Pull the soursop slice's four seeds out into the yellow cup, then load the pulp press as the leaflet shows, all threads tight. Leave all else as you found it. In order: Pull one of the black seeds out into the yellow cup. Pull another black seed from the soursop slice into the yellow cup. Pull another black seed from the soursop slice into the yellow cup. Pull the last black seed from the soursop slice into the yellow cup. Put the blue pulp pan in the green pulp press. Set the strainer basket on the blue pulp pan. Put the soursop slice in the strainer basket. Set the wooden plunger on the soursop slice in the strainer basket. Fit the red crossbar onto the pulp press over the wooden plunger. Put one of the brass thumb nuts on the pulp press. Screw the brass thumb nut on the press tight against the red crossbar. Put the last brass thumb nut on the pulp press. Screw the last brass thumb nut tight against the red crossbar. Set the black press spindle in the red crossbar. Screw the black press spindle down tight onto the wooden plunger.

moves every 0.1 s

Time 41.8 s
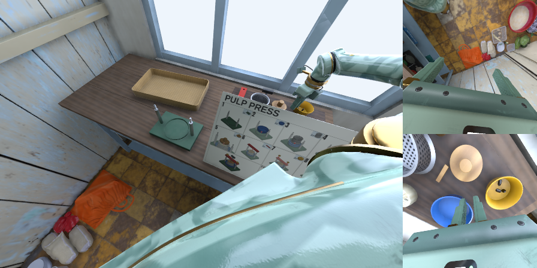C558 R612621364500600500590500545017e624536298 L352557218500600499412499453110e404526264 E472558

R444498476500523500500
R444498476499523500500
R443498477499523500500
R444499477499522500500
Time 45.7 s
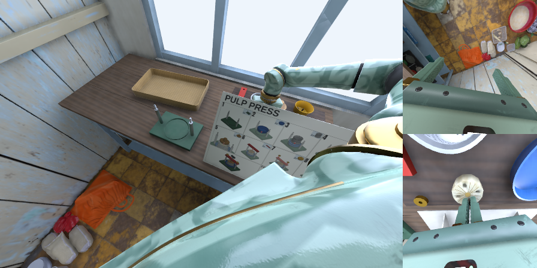C558 R568628345495597476598500482006e615542310 L352557219500600499412499453110e404526264 E472558

R499495500492500502500
R500491500
R500492499
hold
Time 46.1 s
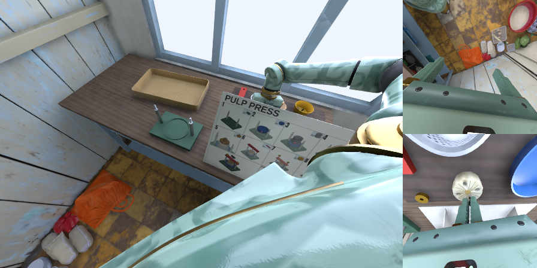C558 R568626345494595470598501482006e614542311 L352557219500600499412499453110e404526265 E472558

hold
hold
R508492502501496499500
R518484506502492499500
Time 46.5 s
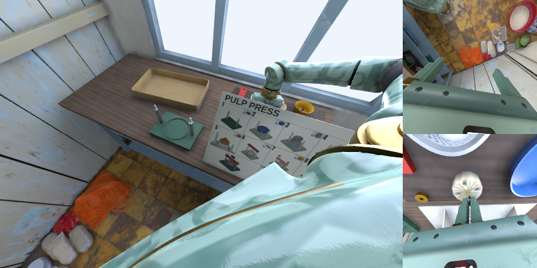C558 R569625346495595470599500484006e614542311 L352557218500600499412499453110e404526264 E472558

R533483512505485500500
R546489517507480500500
R555494519507477500500
R557496520508475501500
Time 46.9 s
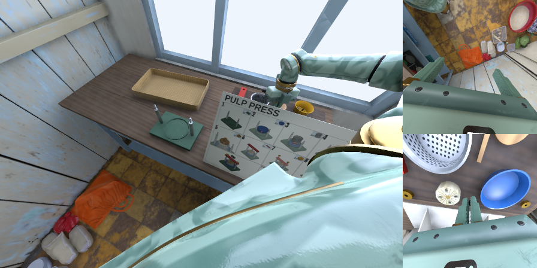C558 R586620352501597478600501510006e619539306 L352557218500600499412499453110e404526264 E472558

R557497521508474502500
R556497521508475502500
R556497521508475503500
R555497521508475504500
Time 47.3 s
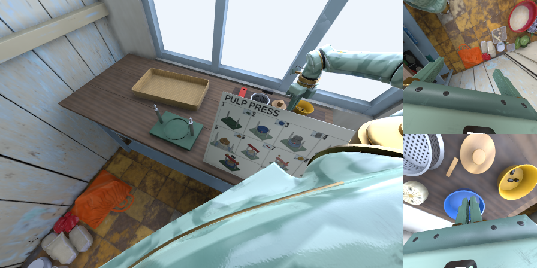C558 R610619361504599490589501545006e623536301 L352557218500600499412499453110e404526264 E472558

R553498520507476504500
R549501519506478504500
R536506514504484503500
R522509509503491502500
